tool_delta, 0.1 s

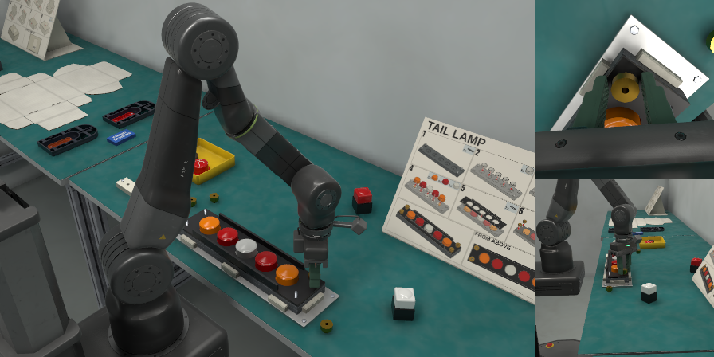R 82 846 888, 0 100 0, -4 0 -100, 32. Base. Camera 902, -1 55 83, 100 2 0

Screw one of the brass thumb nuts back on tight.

R501500499500500444500 B500500500
